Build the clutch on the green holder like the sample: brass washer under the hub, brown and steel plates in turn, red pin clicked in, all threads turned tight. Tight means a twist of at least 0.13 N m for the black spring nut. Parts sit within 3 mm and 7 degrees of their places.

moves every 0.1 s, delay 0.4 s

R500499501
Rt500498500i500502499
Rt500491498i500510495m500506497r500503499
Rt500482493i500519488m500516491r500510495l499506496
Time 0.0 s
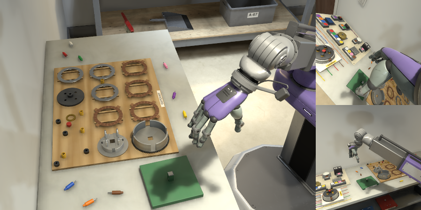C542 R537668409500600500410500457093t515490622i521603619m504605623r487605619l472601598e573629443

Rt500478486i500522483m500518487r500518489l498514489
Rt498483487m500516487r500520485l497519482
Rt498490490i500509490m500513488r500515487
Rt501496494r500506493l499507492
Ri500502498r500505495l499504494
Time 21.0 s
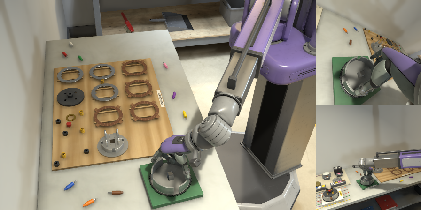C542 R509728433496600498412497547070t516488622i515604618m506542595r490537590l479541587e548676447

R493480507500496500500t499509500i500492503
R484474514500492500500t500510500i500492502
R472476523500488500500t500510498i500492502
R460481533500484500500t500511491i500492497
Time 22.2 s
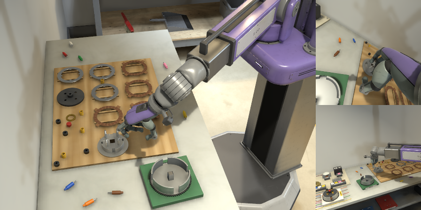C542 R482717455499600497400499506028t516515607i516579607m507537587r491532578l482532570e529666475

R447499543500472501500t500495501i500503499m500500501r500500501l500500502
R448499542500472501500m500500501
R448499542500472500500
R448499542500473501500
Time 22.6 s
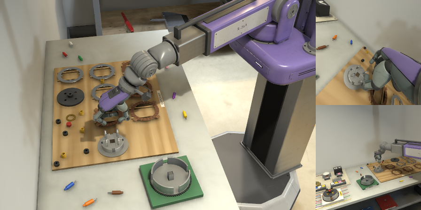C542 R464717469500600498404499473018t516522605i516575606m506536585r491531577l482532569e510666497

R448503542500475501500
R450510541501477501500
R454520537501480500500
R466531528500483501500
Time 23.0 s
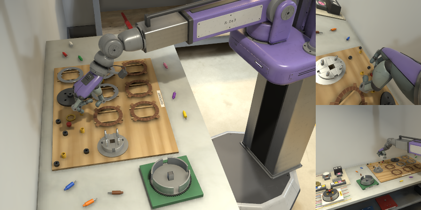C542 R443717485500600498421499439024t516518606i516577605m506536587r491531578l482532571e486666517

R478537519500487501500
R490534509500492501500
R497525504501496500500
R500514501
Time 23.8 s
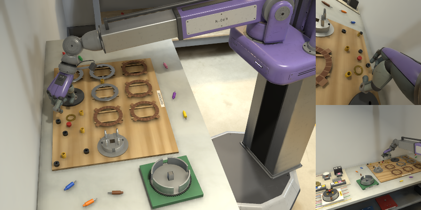C542 R417734506500600499455499411024t516518606i516578605m506536587r491531578l482532571e451681538

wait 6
R501498500
hold
hold
hold
R502500500
R503502499
R503503499
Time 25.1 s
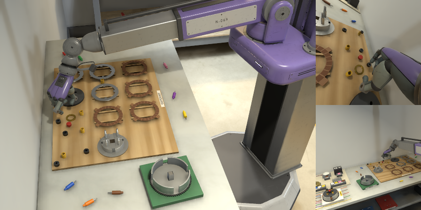C542 R417736506500600499455499411024t516518606i516578605m506536587r491531578l482532571e451682538

R503504499
R503504499
R504505498
R504505498
R504505499
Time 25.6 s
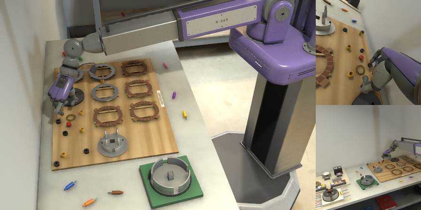C542 R418737505500600499455499411024t516518606i516578605m506536587r491531578l482532571e451683537

R503504499
R503504499
R502505499
R501505500
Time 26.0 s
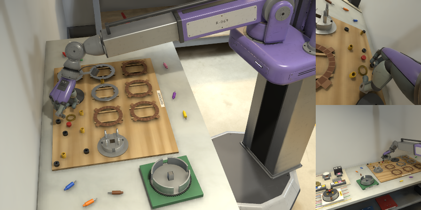C542 R419739504500600499455499411024t516518606i516578605m506536587r491531578l482532571e452685537

R500505501
R500505501
R501505501
R501505501
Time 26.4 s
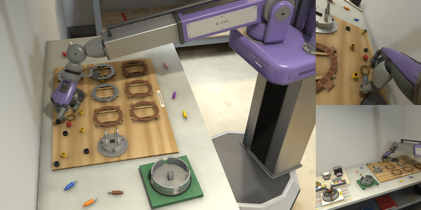C542 R420741504500600499455499411024t516518606i516578605m506536587r491531578l482532571e453687536

R501505501
R501505500
R501499501
hold
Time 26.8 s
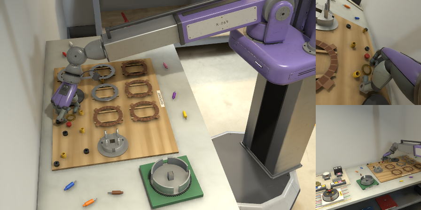C542 R420744504500600499455499411024t516518606i516578605m506536587r491531578l482532571e453689536

hold
R501499500
hold
hold
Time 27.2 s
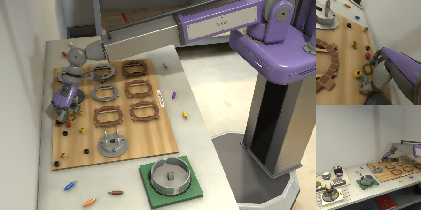C542 R420744504500600499455500411024t516518606i516578605m506536587r491531578l482532571e453690536

Rt500501500i500499500
Rt500504498i500495500
hold
Rt501504498i501495500
Rt501504499i501495500
Rt501505500i501495500
Ri500495500
Rt500501500i500497500
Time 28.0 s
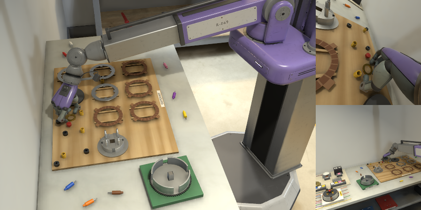C542 R420744504500600499455499411019t516521605i517574606m506536587r491531578l482532571e453690536

Ri500498499m500500499r500500498l501500499
Rt500502498i501497498m500498496r500499496l501500497
Rl502499496
R501500501t500504498i501495498m500498496r500499496l502499496
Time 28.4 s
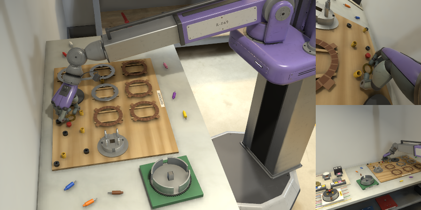C542 R420744504500600499455499411013t517525605i518569606m506536587r491531578l482532571e453690536

Rt500504499m500498496r500499496l502499496
Rm500498496r500499496l501499496
R500500500m501499496r500499496l501500497
Rm501499496r500499496l501500497
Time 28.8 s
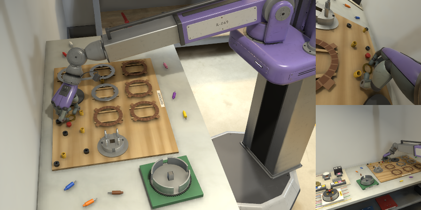C542 R420744504500600499455499411011t518525604i518568605m506535584r492531576l482531568e453690536

Rm500499496r500499496
hold
Rm500500498r500500496l500501499
hold
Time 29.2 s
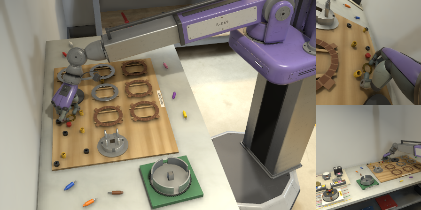C542 R420744504500600499455499411010t518526604i518568605m506532579r492530572l483530563e453690536

hold
R501498501m500501498r500500497
R501495501
R501492501
R501489500
R501484500
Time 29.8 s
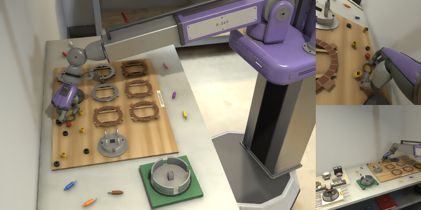C542 R420744504500600499455499411009t518526605i518568605m507532574r492529567l483531559e453690536

R501478500
R504470498500498501500
R510464494500496501500
R520461485500494500500
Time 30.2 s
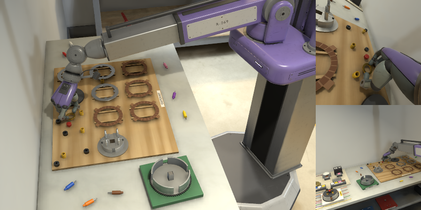C542 R420742504500600499455499411010t518526605i518568605m507533573r492529566l483531559e453688536

R531463477500492500500
R543472468500490500500
R551483462499489500500
R554493458499488499500
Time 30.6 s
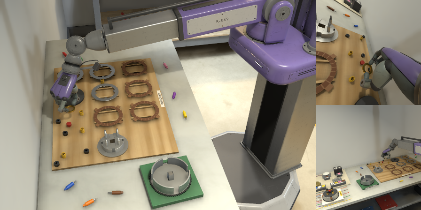C542 R422730502499600499458499409010t518526605i518568605m507533573r492529566l483531559e455679535

R555497458500486499500
R555499458500486499500
R556499458500485500500
R556500458500485500500
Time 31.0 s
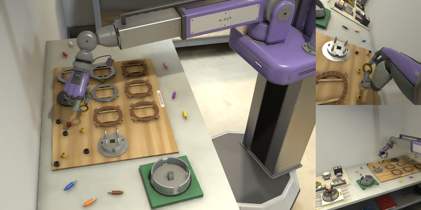C542 R436721491499600499469499405010t518526605i518568605m507533573r492529566l483531559e466669526

R556500458500485499500
R555500458499486499500
R554499458499486499500
R554499459499487500500
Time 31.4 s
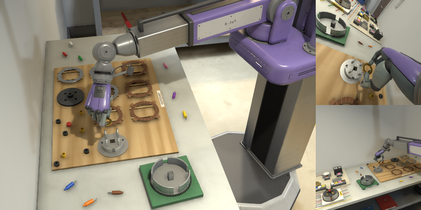C542 R457720474499600500487500401010t518526605i518568605m507533573r492529566l483531559e481669513

R554499459500488500500
R554501460500489499500
R551504461499490499500
R544510467499492499500
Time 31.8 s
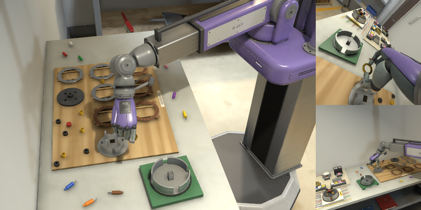C542 R482720455500600500509500400010t518526605i518568605m507533573r492529566l483531559e495669499

R535515474499494500500
R521519485
R510520494
R502515499
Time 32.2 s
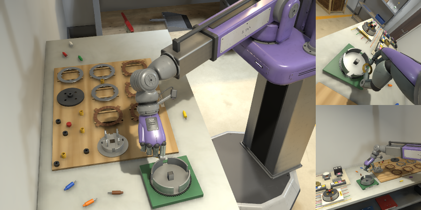C542 R502722439500600500523500403010t518526605i518568605m507533573r492529566l483531559e509669484

hold
R500501501
hold
hold
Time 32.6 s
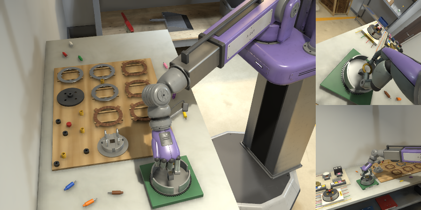C542 R510729433499600500527500404010t518526605i518568605m507533573r492529566l483531559e516675478

hold
hold
R500499501
R500499501500499500500
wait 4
R500499502
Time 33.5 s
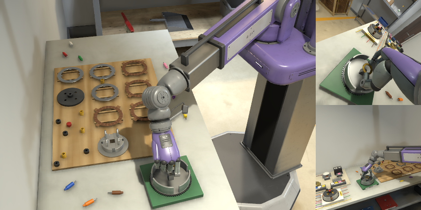C542 R510731433500600499527500404010t518526605i518568605m507533573r492529566l483531559e516677477

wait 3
R499503501
R499507502
R499507502
hold
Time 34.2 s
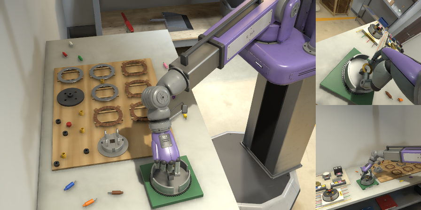C542 R510731433500600499528500404010t518526605i518568605m507533573r492529566l483531559e516677477

hold
hold
hold
hold
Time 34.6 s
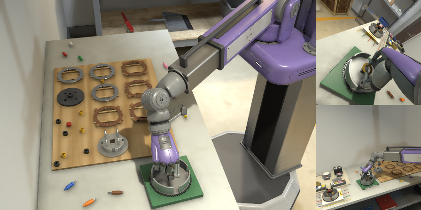C542 R509733433500600499528500404010t518526605i518568605m507533573r492529566l483531559e515679478

hold
R501499501
R501500500
R501502500t500504498i500495499l501500500
R500504501
R500505501
R500506501
R501506501
R501505502
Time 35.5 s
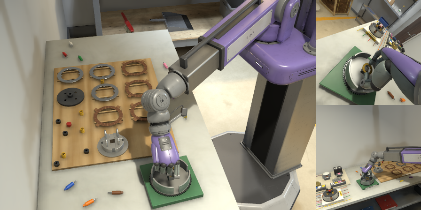C542 R510734433500600499528500404010t518526605i517568606m507533573r492529566l483531559e516680477

R501505502
R500505501
R500505501
R500505501
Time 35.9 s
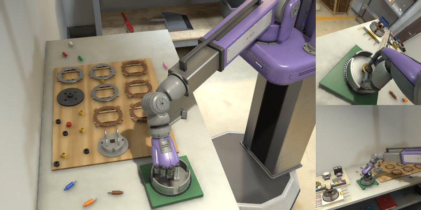C542 R510736433500600499528500404009t518526604i517568606m507533573r492529566l483531558e515682477

R501505501
R501506501
R500504501
R500502501
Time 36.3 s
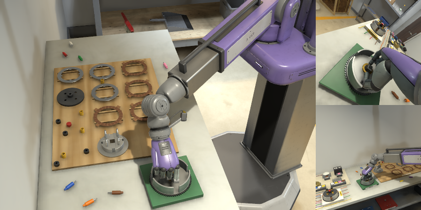C542 R510739433500600500528500404009t518526604i517569606m507533573r492529566l483531558e515684477

R500499501
hold
hold
hold
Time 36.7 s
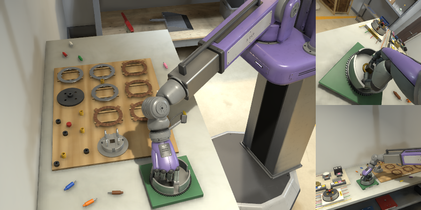C542 R510741433500600499528499404010t518526604i517568606m507533573r492529566l483531558e515686477

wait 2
R500499502t500502499i501496499
Rt500501500i500499500r500500499
Rt500499500i500501500r500500499l499500500
Rr499500500l499500500
Rt500498500i500502500r499500500l501500500
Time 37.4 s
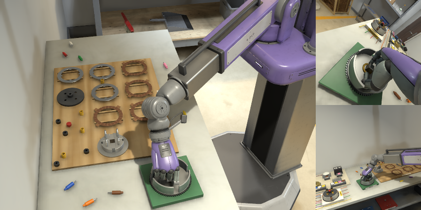C542 R510741433500600499528499404010t518526604i517568606m507533573r492529566l483531558e515685477

Rt500498500r501500500l501500500
Rt500497500i500503500r501500500
Ri499503500
Rt499498500
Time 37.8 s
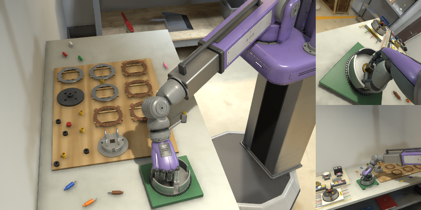C542 R510741433500600499528500404011t518525604i517569606m507533573r492529566l482531558e515685477

Ri499500500
Ri500499500
hold
R500495501
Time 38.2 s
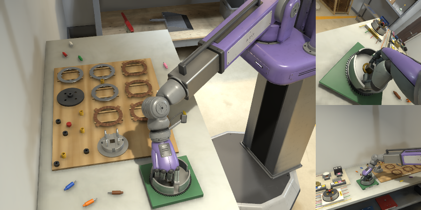C542 R510741433500600500528500404015t518523604i517573606m507533573r493529566l483531558e515685477

R500488501
R500477501
R499466502
R494459506500499500500t500501500i500501500m500500502r499500502l500500502
R482457516500496500500m500501508r499501506l499501505
R468462526500493499500i500500499m500502509r499501506l500500505
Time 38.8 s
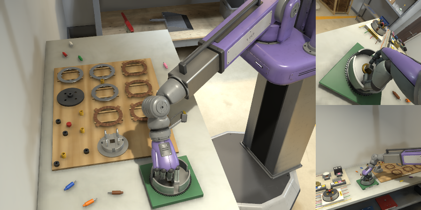C542 R510739433500600499528500404015t517522604i517572606m507533573r493529566l483531558e516684477

R457473534500491499500t500501500m499503509r499501506l500499506
R451486538500489500500m499502507r499501506l500501508
R449495540501487500500m500501503r500501503l500500505
R448498541501487500500m500501503r500501503
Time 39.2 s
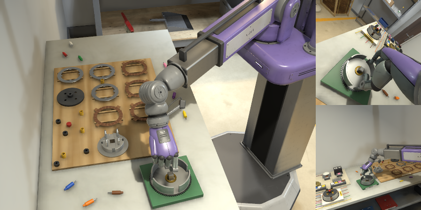C542 R507725435499600499529500404015t517523604i517572606m507533575r492529569l483531560e513672479

R448500541501487500500l500501502
R451502539500488500500
R454504536501490500500
R463508530501493500500l500501501
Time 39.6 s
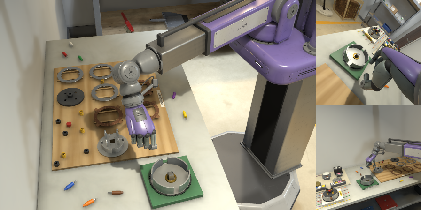C542 R492718447500600499541499409015t517523604i517572605m506535585r491530576l482531567e494666488

R476513520501496500500l500501501
R487514512
R495509506
R498503503
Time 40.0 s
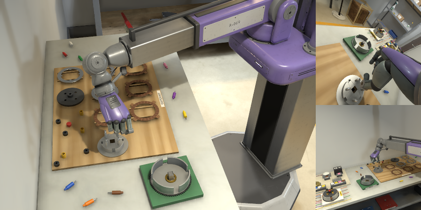C542 R469718464500600499557499418015t517524604i517572605m506536586r491531578l482532570e472667498

hold
hold
R501499501
hold
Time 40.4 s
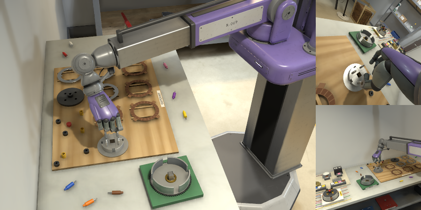C542 R462723470501600500560500420015t517524604i517572605m506536587r491531578l482532570e465671501

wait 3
Ri500500501
Rt501496505i500506508m499504505r500501503l500500501
Rt502486513i500517514m498517524r499505519l499502509
Rt501475516i502526512m498545535r496532540l495518528
Rt499472511i504524505m499555529r495560538l490547533
Rt497480505m500549513r497562521l491562518
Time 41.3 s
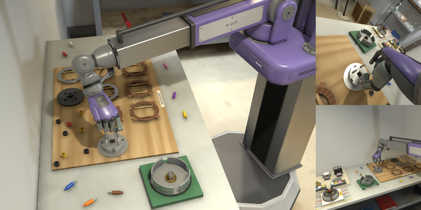C542 R462724470500600500560500420016t517524605i517572606m506536587r491531578l482532570e465671501

Rm500529501r500537504l495546503
Rt499496500i501502500m500514499r501517497l499525494
Rt499499500r501510497l500510495
R501502501t499503500i500498501m500497500r500504498l500502499
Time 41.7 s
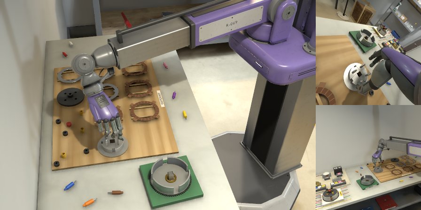C542 R462724470500600500560500420081t518496621i519600619m504585624r487574622l474562604e465671501

R501511500499499500500t499502501i500499501m500500499r500499499
R502520500t500507501i500497501m500499500
R501526500t500502500m500499500r500499500
R501527501500500501500t500499499i500499500m500499500
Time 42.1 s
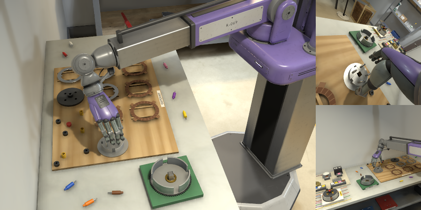C542 R462724470500600500560500420093t515490622i521604619m504605623r488603620l472600599e465671501

R500523501t500503500i500498500m500497500
R501515501t500500499i500499500
R501507501t500503500i500501500m500499500
R501501501t500499500i500497501m500499500r500499500
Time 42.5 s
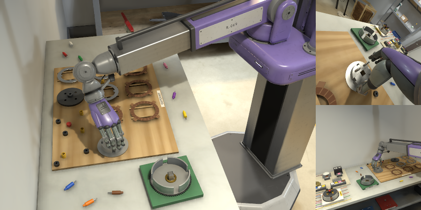C542 R462732470501600500560499420091t515495623i521601620m504603623r488601619l472598600e465677501

Ri500498501
Ri500499500
Ri500503499m500499500
Rt500504500i501500500m500495500r500496500l500498501
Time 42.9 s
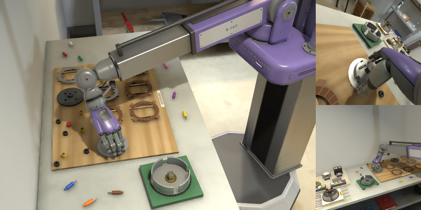C542 R463738470500600500560500420089t515497622i521601620m504601623r488601619l472598600e465683501

Ri500496501m500495500r500495500
Ri500496501m500495500l500498501
Rt500504500m500495500r500496500l500498501
Rt500504500i500499500m500495500r500496500
Rt500504500m500495500r500496500l500498501
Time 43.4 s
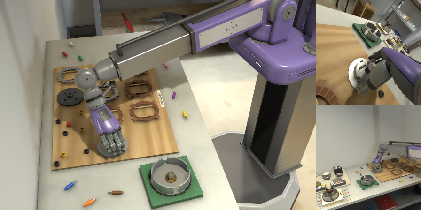C542 R463738470500600500560500420086t515497622i521599620m504597623r488598620l472597601e465683501

Rt500504500i500498501m500495500r500496500l501497501
Rt500499500i500495501m499500500r500496500l501497501
Ri500492502r500496500l500497501
Ri500498501r500496500l500500501
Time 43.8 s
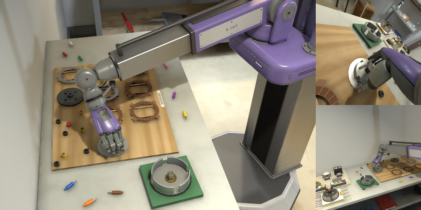C542 R463738470500600500560500420077t515501622i521596621m504591623r488592620l472595602e465683501

Ri500498501r500496500
Rt500513500i500490501m501497500r500496500l500498501
Rt501528498i499482501m501492500l500495502
Rt502541493i499476500m501488499l500493502
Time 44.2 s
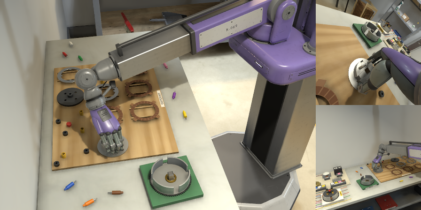C542 R463738470500600500560500420075t515501622i521590622m503591623r488588620l472591603e465683501

hold
Rt503540492i499475499m500488499r500498500l500496501
Ri499474499r500495500
hold
